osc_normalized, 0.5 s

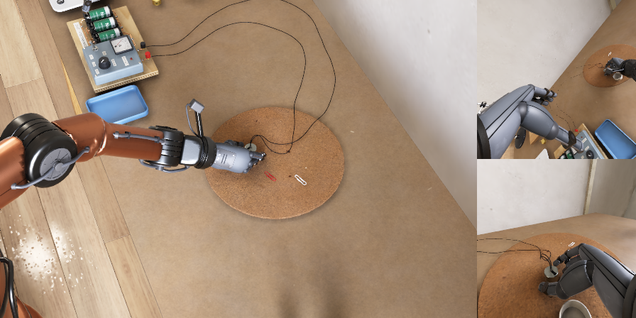R 731 46 18, 60 47 -65, 61 -79 0, 25, tips 13 13 105, 12 64 105, 5 37 57, -8 34 51. L 538 252 323, 0 0 -100, -100 0 0, 81, tips 13 10 103, 18 -89 104, 3 -89 105, -11 -90 102. Camera 333 -896 1304, 22 57 -79, 92 -38 -1

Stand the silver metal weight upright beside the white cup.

[-0.040, -0.031, 0.066, 0.000, 0.000, 0.000, 0.25, -0.007, -0.027, 0.000, 0.000, 0.027, 0.000, 0.000, -0.007, 0.027, 0.000, 0.003, 0.023, 0.000, 0.000, 0.000, 0.000, 0.000, 0.000, -1.00, 0.000, 0.000, 0.000, 0.000, 0.000, 0.000, 0.000, 0.000, 0.000, 0.000, 0.000, 0.000]
